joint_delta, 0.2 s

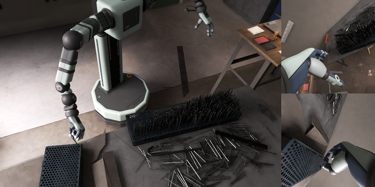R joints 129 53 -42 84 -37 24 -93, 416 -692 176, 20 -74 -64, 96 29 -3, 0, tips 15 32 91, 16 45 92, 6 37 57, -8 35 51. L joints 152 41 47 113 60 -8 -23, 504 220 409, 0 0 -100, -100 0 0, 81, tips 13 10 103, 18 -89 104, 3 -89 105, -11 -90 102. Torso joints 622. Base. Camera 987 -880 1161, -42 49 -76, 73 68 4

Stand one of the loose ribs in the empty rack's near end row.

R503511511497507496489500t500504499i500497498m500500499r500500500 L500500500500500501500500 B500500500
